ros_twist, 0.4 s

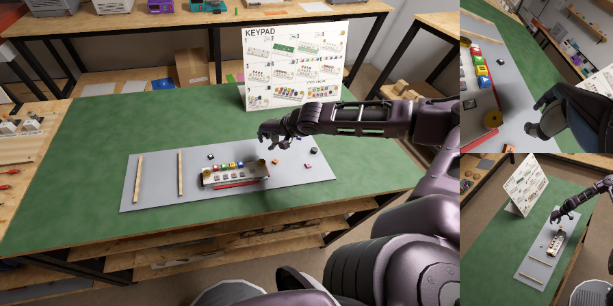R 466 -312 65, 4 2 -100, 96 28 5, 15, tips 13 20 104, 12 59 105, 6 37 62, -8 34 55, -18 33 50. Base. Head -24 52. Camera 119 -34 560, 57 -25 -78, -40 -92 0

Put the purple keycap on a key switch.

twist: {linear: {x: 0.015, y: -0.151, z: -0.010}, angular: {x: 0.00, y: -0.01, z: 0.55}}
gripper: {position: 0.015}
thumb: {thumb_x: 0.000, thumb_y: 0.000, thumb_z: 0.000}
index: {index_x: 0.000, index_y: 0.000, index_z: 0.000}
middle: {middle_x: 0.000, middle_y: 0.000, middle_z: 0.000}
ring: {ring_x: 0.000, ring_y: 0.000, ring_z: 0.000}
little: {little_x: 0.000, little_y: 0.000, little_z: 0.000}
cmd_vel: {linear: {x: 0.000, y: 0.000}, angular: {z: 0.000}}
head: {pan: 0.00, tilt: 0.00}
